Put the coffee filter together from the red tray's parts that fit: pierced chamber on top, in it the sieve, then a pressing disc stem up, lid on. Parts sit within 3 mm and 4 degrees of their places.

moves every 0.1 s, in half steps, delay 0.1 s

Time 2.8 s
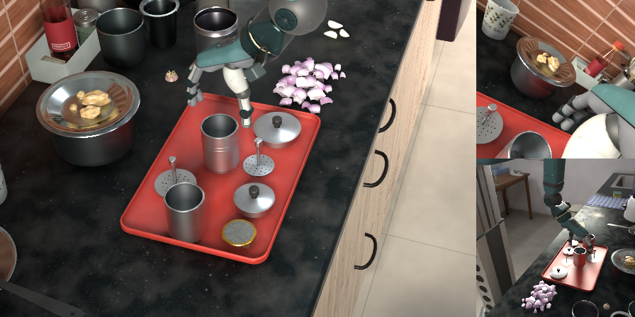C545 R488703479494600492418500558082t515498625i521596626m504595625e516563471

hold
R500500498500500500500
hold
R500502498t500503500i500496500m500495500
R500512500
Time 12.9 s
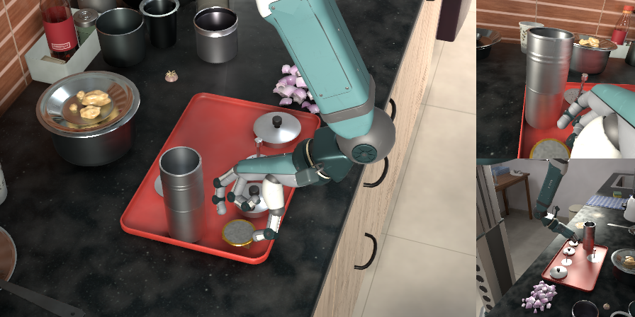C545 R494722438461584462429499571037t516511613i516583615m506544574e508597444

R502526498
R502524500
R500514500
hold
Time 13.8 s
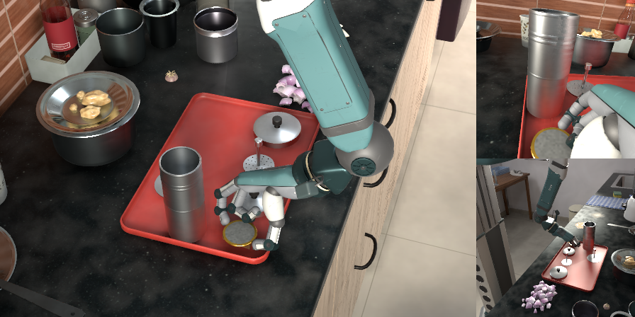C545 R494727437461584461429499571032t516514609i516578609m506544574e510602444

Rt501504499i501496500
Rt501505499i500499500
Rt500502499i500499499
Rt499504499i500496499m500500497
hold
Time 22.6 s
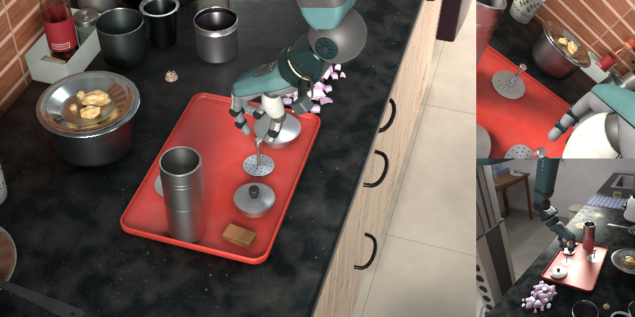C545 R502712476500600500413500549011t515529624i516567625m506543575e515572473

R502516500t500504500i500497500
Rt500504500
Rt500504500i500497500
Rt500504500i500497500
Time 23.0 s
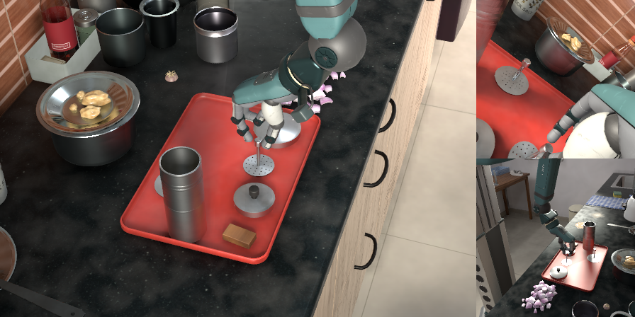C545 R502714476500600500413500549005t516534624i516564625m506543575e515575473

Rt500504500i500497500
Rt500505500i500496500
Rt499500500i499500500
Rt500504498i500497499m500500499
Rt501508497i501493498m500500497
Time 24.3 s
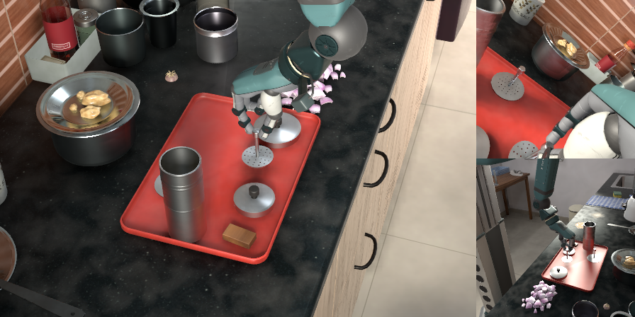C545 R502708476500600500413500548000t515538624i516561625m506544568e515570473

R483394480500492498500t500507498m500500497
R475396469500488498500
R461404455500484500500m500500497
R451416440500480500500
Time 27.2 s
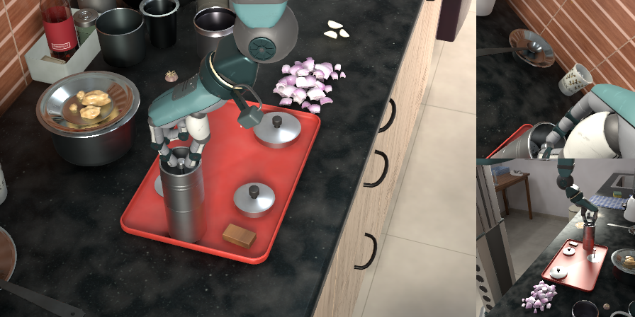C545 R476693443500600500401500514000t515538624i516561625m506545562e508553443

R500498500t501503499i501496499
Rt500501500i500499500
R500498500t500498500i500502500
R500496500t500497500i500503500
R500484500
R500470500t500495500i500501500m500500502
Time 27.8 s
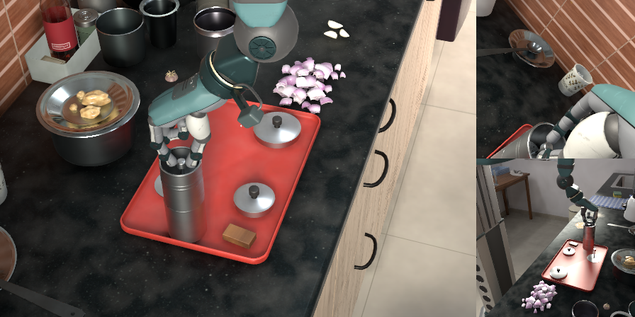C545 R476693443500600500401500514003t515536624i516563625m506545562e508552443

R500466500i499499500m500499506
R500470500
R502482500m500498505
Rm500498504
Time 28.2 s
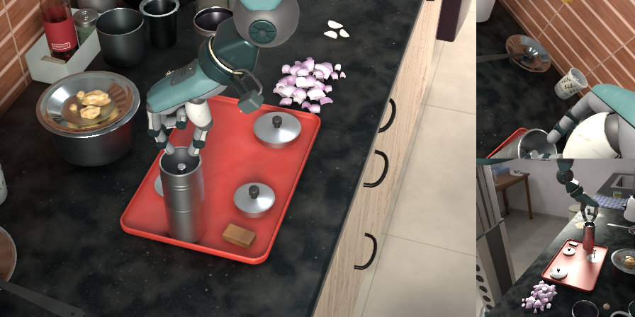C545 R476687443500600500401500514007t515531624i515564625m506544567e510546442

Rm500499504
Rm500500502
R502500502t500494500i500506500m500500502
R516496510500504500500t500492500i500508500m500501502
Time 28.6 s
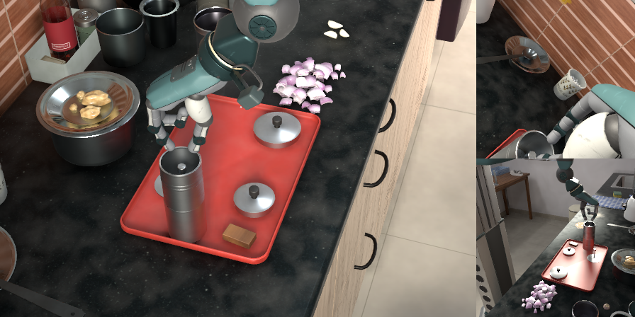C545 R476686443500600500401500514006t515531624i515563625m506542571e511545442

R535494519500506500500t500493500
R557500530500510500500i500503500
R572510540500514500500m500501501
R575532542500516500500
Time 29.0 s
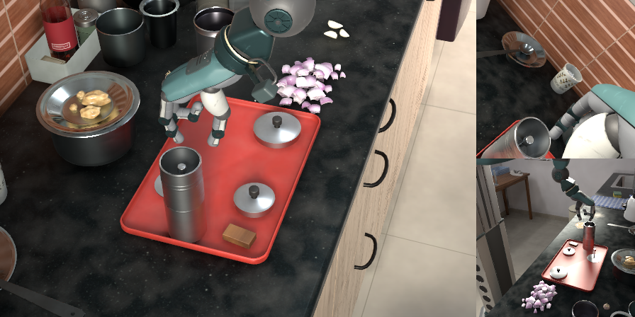C545 R483685447500600500402500518018t515524624i515571625m506543573e511545445

R568552539500514500500
R555574531500512500500
R540586523500510500500
R526592514
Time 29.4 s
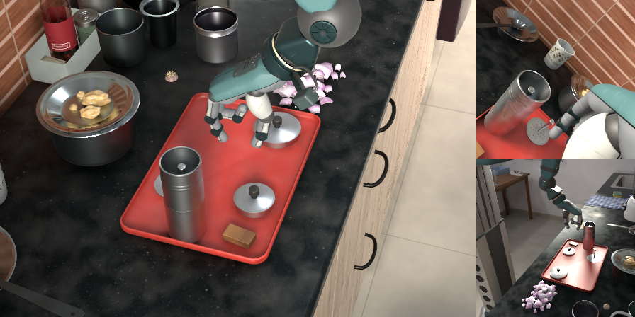C545 R496695454500600500404500528019t515523624i515571625m507543574e510556454

R516584510
R507566505500502500500
R502546502
R500522502500500500500
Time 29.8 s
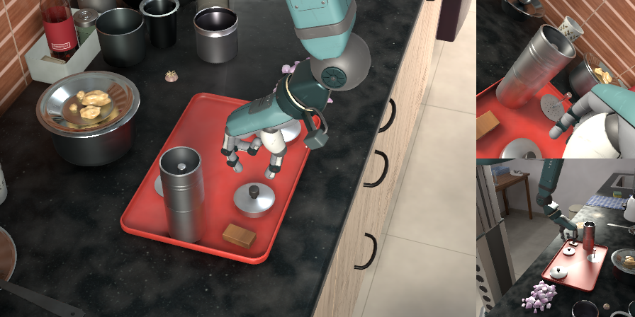C545 R500712456500600500405500531019t515523624i515571625m507543574e509574457

hold
R500500500
hold
R500502500t500505500i500495500
R500512500
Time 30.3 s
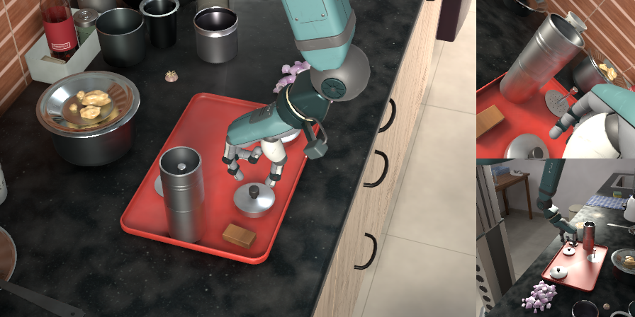C545 R500715456500600500405500531019t515523624i515571625m507543574e509577457

R500524500t500505500i500495500
R500530500t500504500i500495500
R500528500t500504500i500495500
R502518500t500504500i500495500
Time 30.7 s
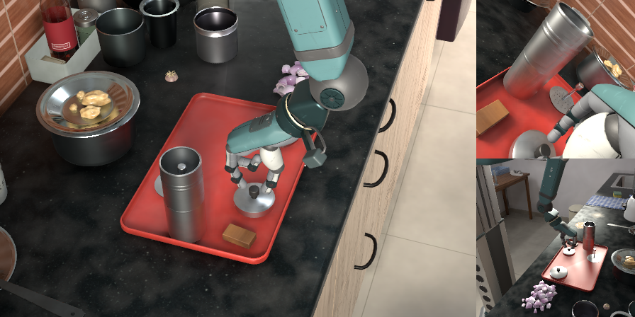C545 R500720456500600500405500531009t515529624i515564626m507543574e509581457

Rt500504500i500494500
Rt500504500i501494500
Rt500501500i500498500
Rt501504498i501495498m500500499
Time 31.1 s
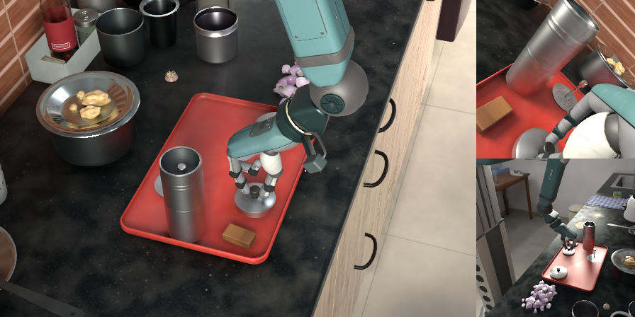C545 R500722456500600500405500531004t515532625i516560626m507543574e509583457

Rt501509497i501491496m500500497
Rt501511496i502490496
Rm500500497
Rm500500497
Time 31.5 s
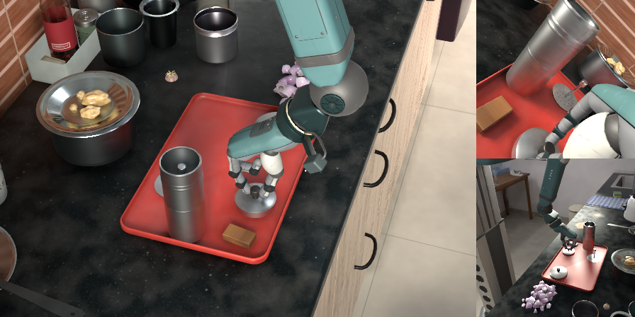C545 R500722456500600500405500531003t516533624i516559625m507544571e509583457

Rm500500497
Rt500510498i501490497m500500497
hold
R500496500m500500497
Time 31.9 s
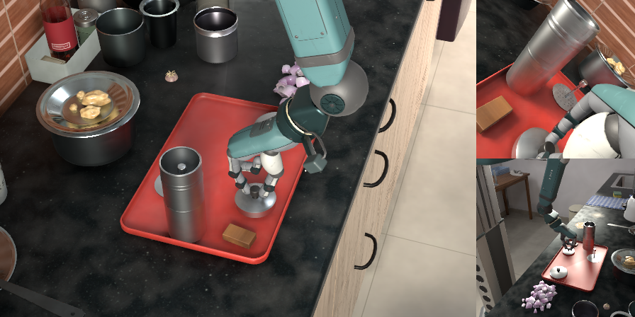C545 R500722456500600500405500531003t515533624i516559625m507544568e509583457

R500478500
R500456500t501510497m500500497
R496430501
R496412499
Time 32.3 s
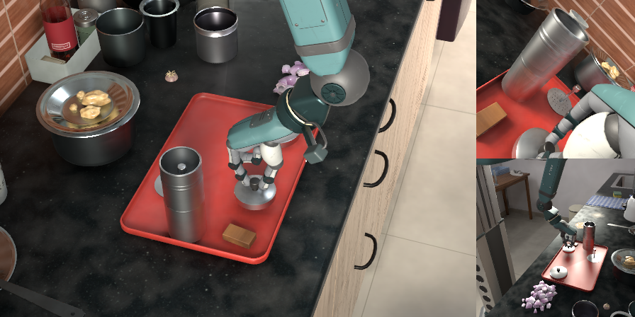C545 R500716456500600500405500531003t515533624i516559625m507544565e509579457

R491402495500498500500m500501498
R485400492500496500500
R474400488500494500500
R465404483500492500500
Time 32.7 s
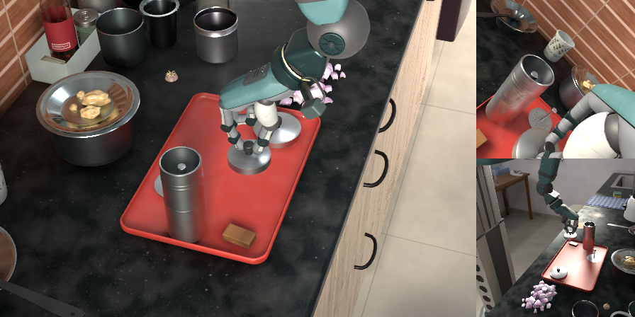C545 R498695455500600500404500529003t515534624i516559625m507545563e510559456

R450418473500488498500
R432434465500486498500
R422454461500486500500
R422474461500486500500
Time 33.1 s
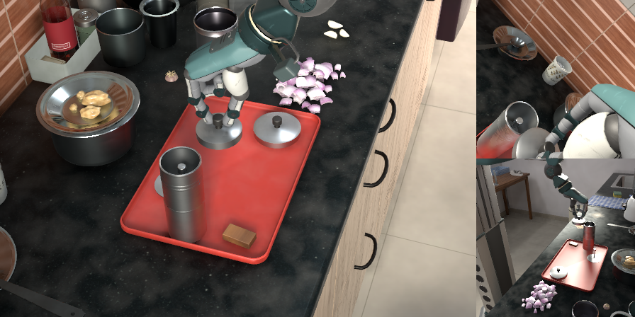C545 R487679449500600500402500521003t515534624i516559625m507545563e514540448

R439494466500490500500
R460506477500494500500
R482508488
hold
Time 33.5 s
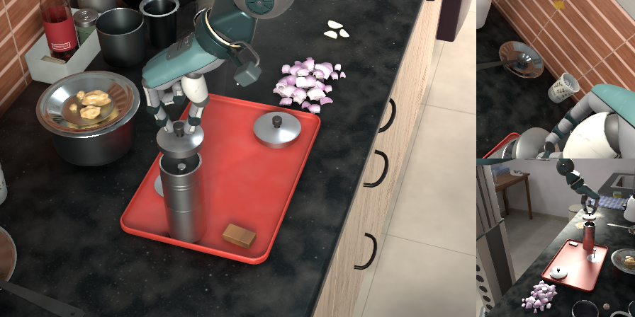C545 R476679444500600500401500514003t515534624i516559625m507545563e514538442

hold
R502502500500500500500
R500504500
R500518500
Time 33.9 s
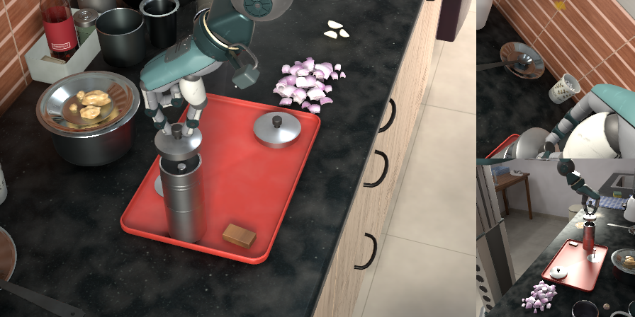C545 R475679443500600500401500514003t515534624i516559625m507545563e513538442

R500532498
R500536498
R498534500
R500528500
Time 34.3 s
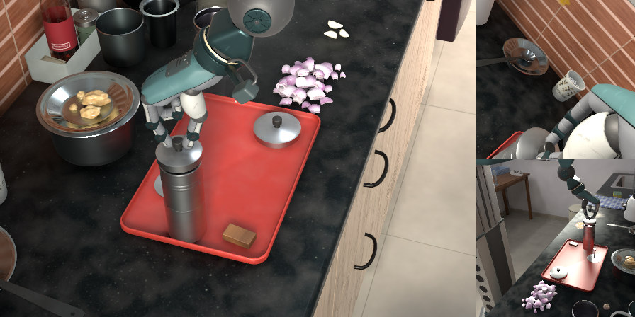C545 R475685443500600500401500514003t515534624i516559625m507545563e511544442

R500522500
R502512500
hold
hold
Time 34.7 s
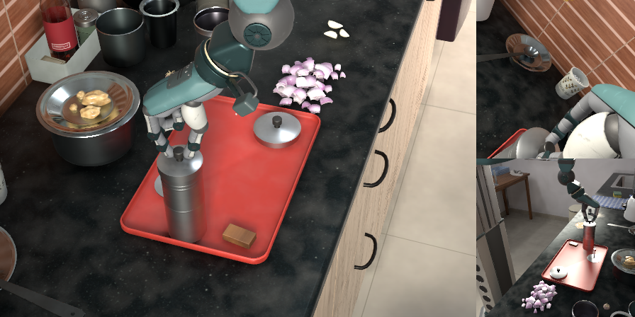C545 R475689443500600500401500514003t515534624i516559625m507545563e510548442

Rt501505499i501495499
R500498500t500499500i500499500
Rt500498500i500502500
R500496500t500496500i500504500
R500482500t500490500i499511500m500500502
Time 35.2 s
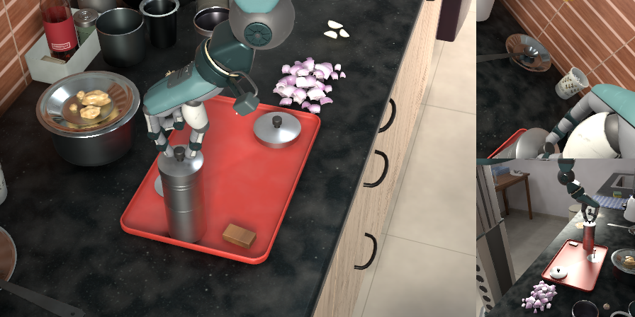C545 R475689443500600500401500514006t515531624i516561626m507545563e510548442

R500460500t500479500i499522500m500497504
R508436501t500470500i500530500m500500505
R520420499t500468499i500531499m500500506
R542420496i501521498m499500506
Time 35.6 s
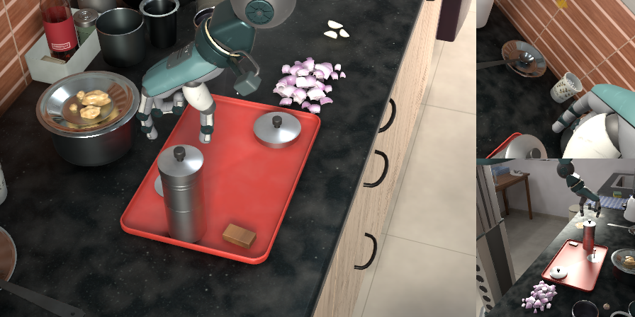C545 R476679443500600500401500514044t515506625i515588626m507544567e513541442

R559426492t500487498i500512498m499500506
R568438492
R568450492m500500502
R554464494
